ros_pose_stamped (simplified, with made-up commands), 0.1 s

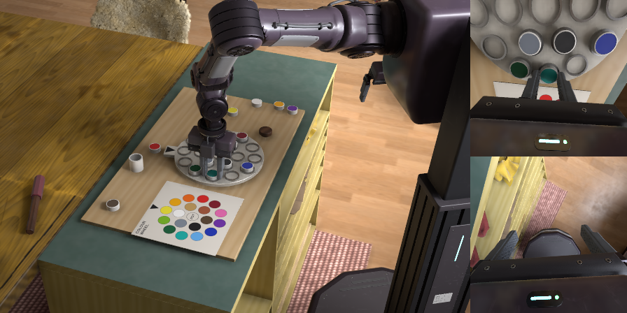R 375 -26 87, 27 1 -96, 1 -100 -1, 110. L 163 506 44, 0 0 -100, -47 -88 0, 30. Base. Camera -1139 719 1100, 78 -16 -61, -19 -98 2
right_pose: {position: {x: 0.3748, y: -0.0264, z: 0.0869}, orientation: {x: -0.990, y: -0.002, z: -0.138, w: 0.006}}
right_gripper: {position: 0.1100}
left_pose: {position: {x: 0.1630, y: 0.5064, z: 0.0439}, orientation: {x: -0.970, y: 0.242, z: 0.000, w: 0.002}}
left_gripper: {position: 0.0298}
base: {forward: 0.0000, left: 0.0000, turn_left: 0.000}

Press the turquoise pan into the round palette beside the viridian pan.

right_pose: {position: {x: 0.3755, y: -0.0249, z: 0.0867}, orientation: {x: -0.990, y: -0.003, z: -0.138, w: 0.005}}
left_pose: {position: {x: 0.1633, y: 0.5065, z: 0.0357}, orientation: {x: -0.970, y: 0.243, z: 0.001, w: 0.001}}
left_gripper: {position: 0.0197}
base: {forward: -0.0001, left: 0.0000, turn_left: 0.000}
